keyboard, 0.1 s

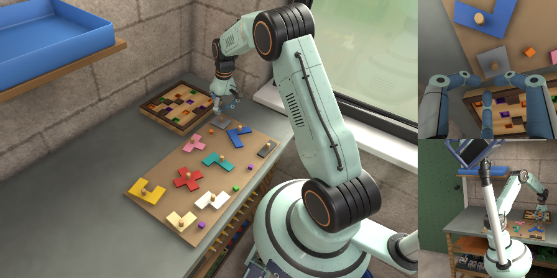R 93 677 879, 4 100 1, -99 4 -12, 26, tips 0 -21 133, 18 10 133, -18 10 133. Base. Camera 737, 5 69 72, 100 -7 0

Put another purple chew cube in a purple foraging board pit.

> d9 r1 s24 e6
